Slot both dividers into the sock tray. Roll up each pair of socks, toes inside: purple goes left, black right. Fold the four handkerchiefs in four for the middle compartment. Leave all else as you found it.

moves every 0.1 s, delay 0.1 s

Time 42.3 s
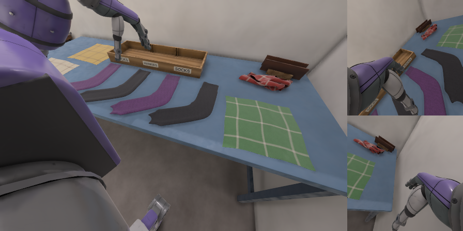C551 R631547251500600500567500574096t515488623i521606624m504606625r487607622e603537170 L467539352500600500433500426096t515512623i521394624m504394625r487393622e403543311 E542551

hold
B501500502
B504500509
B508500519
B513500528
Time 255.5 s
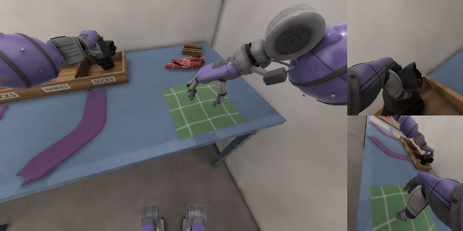C554 R524566316500600500410500543062t515509624i521586625m504586625r487586621e607541272 L416566395495580560506560420030t515476624i521431625m504431626r487431622e393529277 E500554

L501512489492500499500
L500512491491500499500
L500513491489500499500
L499512494488499499500
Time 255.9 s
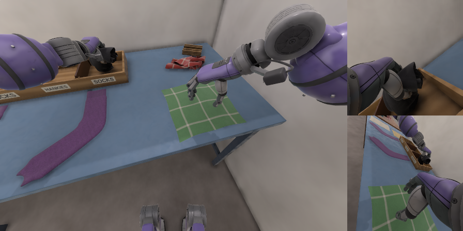C554 R524566316500600500410500543062t515509624i521586625m504586625r487586621e607541272 L416571391496586551507551414030t515476624i521431625m504431626r487431622e392528277 E500554

L498511496487499499500e507485507
L497511497486499499500t500499500e510483510
L497510498487499499500
L497510499486499499500
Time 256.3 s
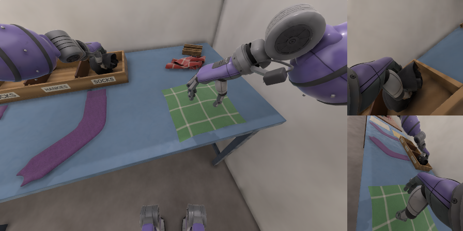C554 R524566316500600500410500543062t515509624i521586625m504586625r487586621e607541272 L415577388497595531509531405030t515476624i521431625m504431626r487431622e396521281 E500554

L497508500486499499500
L498507502486499499500
L498507503487499498500
L498507503488500498500
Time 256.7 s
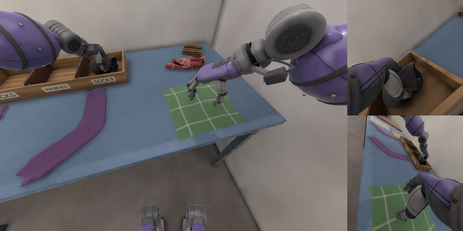C554 R524566316500600500410500543062t515509624i521586625m504586625r487586621e607541272 L414581387499599511511511401030t515475624i521431625m504431626r487431622e404521287 E500554

L498506502488500499500
L499505502491500500500
L499504502494500500500
L499502501497500500500
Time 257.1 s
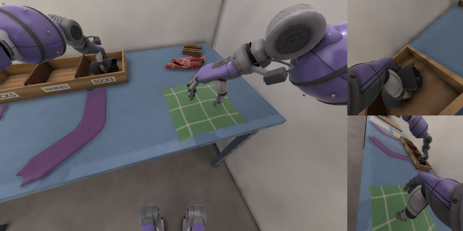C554 R524566316500600500410500543062t515509624i521586625m504586625r487586621e607541272 L414583387500600496511496401030t515475624i521431625m504431626r487431622e410523291 E500554

hold
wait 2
Lt500501500r500499500
Lt500503500i500498500m500497500r500497500
Lt500504500m500496500
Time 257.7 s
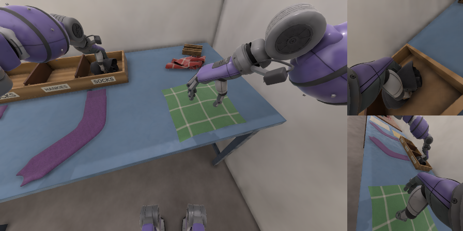C554 R524566316500600500410500543062t515509624i521586625m504586625r487586621e607541272 L413583388500600494511494401031t515476624i521430625m504430625r487430622e412524293 E500554

Lt500506500i500495500m500494500r500495500
L499500501t500502500i500498500m500498500r501498500
Lt500505500i500494500m500495500r501494500
Lt500502500i500498500m500498500r500498500
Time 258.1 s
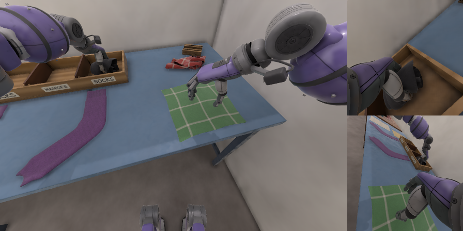C554 R524566316500600500410500543062t515509624i521586625m504586625r487586621e607541272 L413584388500600493511493401041t515481624i521426625m504425626r488425622e413524293 E500554

Lt500506500i500494500m500494500r500494500
L500500501t500502500i500498500m500499500r500498500
Lt500506500i500493500m500494500r500493500
Lt500502500i500498500m500499500r500498500
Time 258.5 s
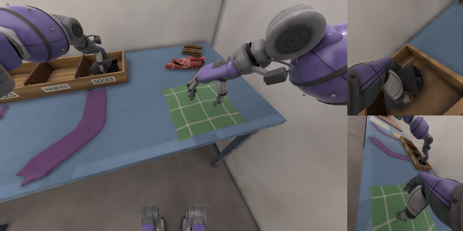C554 R524566316500600500410500543062t515509624i521586625m504586625r487586621e607541272 L413584388500600494511494401049t515485624i521421625m504421626r488421622e413524293 E500554

L500499501501499500500t500507500i500494500m500493500r500494500
Lt500502500i500499500m500498500r500499500
Lt500507500i500494500m500493500r500494500
Lt500502500i500498500m500498500r500498500
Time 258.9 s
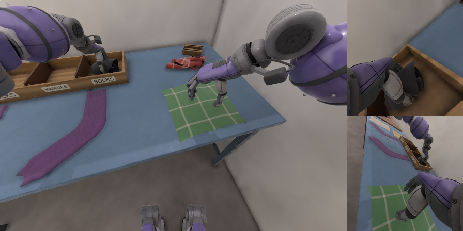C554 R524566316500600500410500543062t515509624i521586625m504586625r487586621e607541272 L413583388500600494511494401061t515491625i521416626m504415626r488415622e413524293 E500554

L500500501t500507500i500493500m500493500r500493499
Lt500503500i500497500m500498500r500497499
Lt500507500i500492500m500493500r500492500
Lt500503500i500497500m500497500r500497500
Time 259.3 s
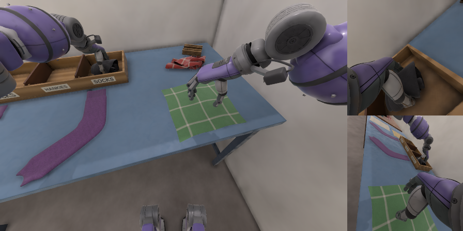C554 R524566316500600500410500543062t515509624i521586625m504586625r487586621e607541272 L413583389500600494512494401073t514497625i521409626m504409626r488408621e413524293 E500554

L499500501t501507500i500493500m500492500r500493500
Lt501504500i500497500m500496500r500497500
L500500501t500507500i500493500m500493500r500493500
Lt500503500i500497500m500497500r500496500
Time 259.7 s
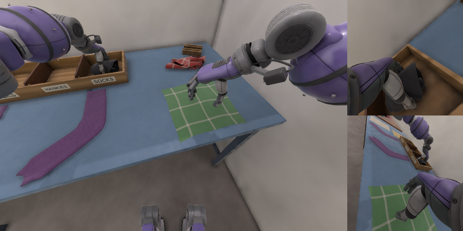C554 R524566316500600500410500543062t515509624i521586625m504586625r487586621e607541272 L413583389500600494511494401088t515505625i521402626m504402626r487402622e414524294 E500554

Lt500506499i500494499m500494500r500493500
hold
Li500497499r500497500
hold
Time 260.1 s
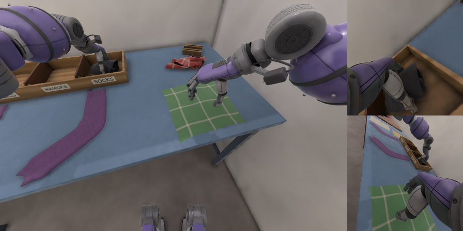C554 R524566316500600500410500543062t515509624i521586625m504586625r487586621e607541272 L413583389500600494511494401096t515510624i521396625m504397626r487395622e414524294 E500554

hold
hold
L500493501501500500500
L500485501502500500500
L499477500502500500500
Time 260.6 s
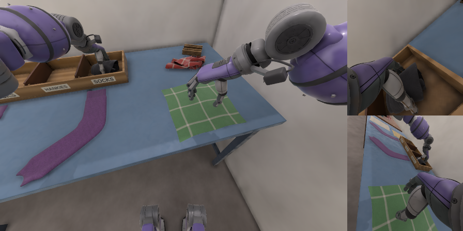C554 R524566316500600500410500543062t515509624i521586625m504586625r487586621e607541272 L413582389500600495511495401096t515511624i521396625m504396626r487395622e414524293 E500554

L500473499502500500500
L500470498503500500500e490482492
L500470496503501500500t500499501i500501501m500501500r500501500e489481491
L500470494e491482492
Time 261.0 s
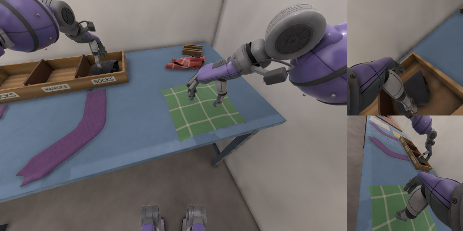C554 R524566316500600500410500543062t515509624i521586625m504586625r487586621e607541272 L413569389500600500511500401096t515511624i521396625m504396626r487395622e409516290 E500554

L499471492t500498501i500503501r500502500
L499474490t500495502m500499500
L499476490t500491503i500503501m500501500r500502500
L500482492t499500500i500497499m500499499
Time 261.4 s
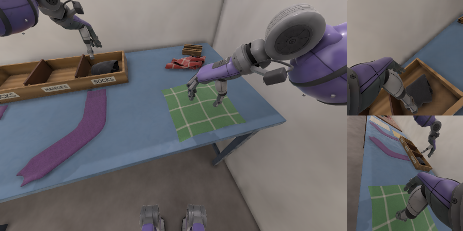C554 R524566316500600500410500543062t515509624i521586625m504586625r487586621e607541272 L413557385500600500511500401093t515506625i521400626m504397626r487397622e405510286 E500554

L500487494t500497501i500499500m500501500
L500494497t500493501i500502500m500502500
Lt500487502i500506501m500504500
Lt500506499i500498500m500501500
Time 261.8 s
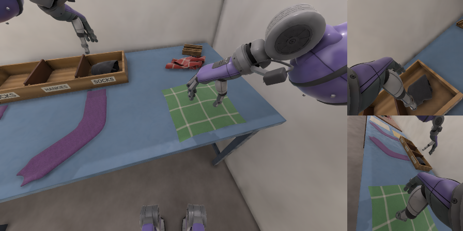C554 R524566316500600500410500543062t515509624i521586625m504586625r487586621e607541272 L412553383500600500511500401084t515499626i521402626m504398626r487398622e404508285 E500554

hold
hold
hold
B500500501
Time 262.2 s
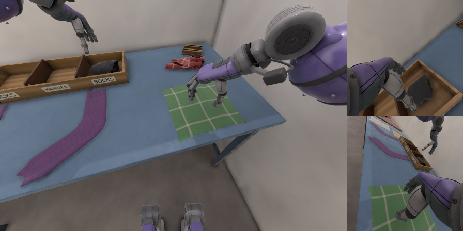C554 R524566316500600500410500543062t515509624i521586625m504586625r487586621e607541272 L412553383501600500511500401093t515507625i521399626m504399626r487398622e404508285 E500554

B498503508
B495508520
B492514535
B489519548
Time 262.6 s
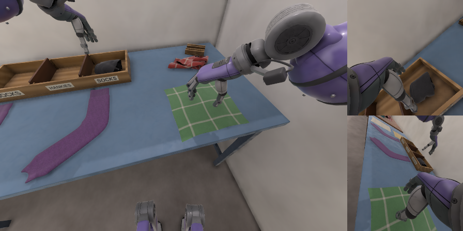C554 R524566316500600500410500543062t515509624i521586625m504586625r487586621e605541273 L412553383500600500511500401094t515507624i521399626m504399626r487398622e401508283 E500554

B486523560
B484525567
B484526570
B484527571
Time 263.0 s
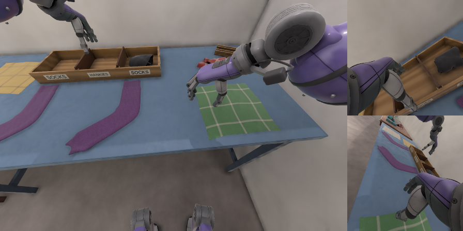C554 R524566316500600500410500543062t515509624i521586625m504586625r487586621e604541274 L412553383501600500511500401094t515507624i521399626m504399626r487398622e400508281 E500554

L501500500 B484526568
B485524564
B487521556
B489517545
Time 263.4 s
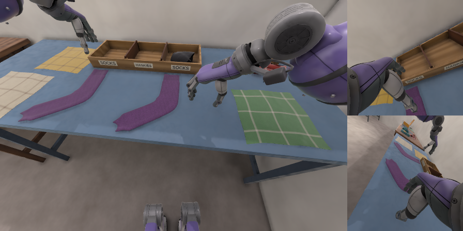C554 R524566316500600500410500543062t515509624i521586625m504586625r487586621e605541273 L413553383501600500511500401094t515507624i521399626m504399626r487398622e401508282 E500554

B493512532
B497506517
hold
hold
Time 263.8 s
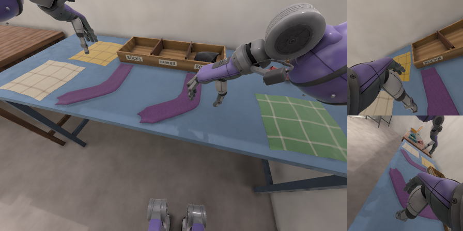C554 R524566316500600500410500543062t515509624i521586625m504586625r487586621e608541272 L413553383501600500511500401094t515507624i521399626m504399626r487398622e404508285 E500554

hold
hold
hold
hold
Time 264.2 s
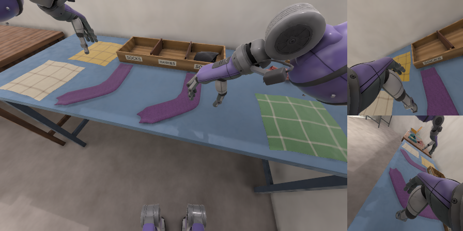C554 R524566316500600500410500543062t515509624i521586625m504586625r487586621e607541272 L413553383501600500511500401094t515507624i521399626m504399626r487398622e404508285 E500554

hold
R500500506 L507502493500504500500t500498501i500501501r500501500
R500501513500499500500i500499500 L515504485500509500500t500493502i500504501m500502500r500503500
R499501519 L521505478500513500500t500498500i500502500m500499500
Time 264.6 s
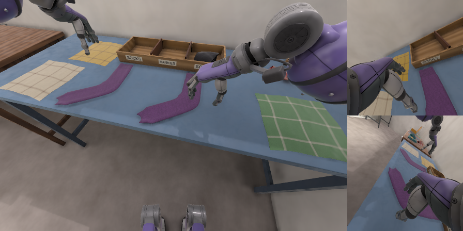C554 R524566318500600500410500543062t515509624i521586625m504586625r487586621e607541272 L415553381500600500507500400093t515507625i521399626m504399626r487399622e402508284 E500554

R500501525500499500500 L526506473500516500500t500498501m500501500r500503500
R500501527500498500500 L529507471500518500500t500504499i500493498m500502500
R500501527t500501500r500499500 L530508470499518500500t500499499i500496498m500504500r500503500
R500501526501499500500m500499500 L529508470499518499500t500499499i500497498m500504500e488502487
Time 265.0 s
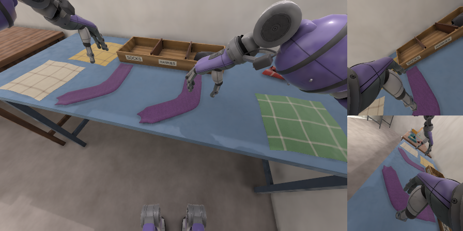C554 R524567330500600499409500541062t515509624i521585625m504586625r487586621e601542278 L428556368500600501479500402088t515505625i521403627m504401626r488403622e393510275 E500554

R500501526501498500500 L529508470499518499500t500498500i500501499m500504500r500504500
R499501527 L529508471500518500500t500497500i500503499m500504500
R499502527500499500500 L529508471499518500500i500493498m500500499r500501500
R500502526 L529508471499518499500t500492501i500495499m500501500r500499500
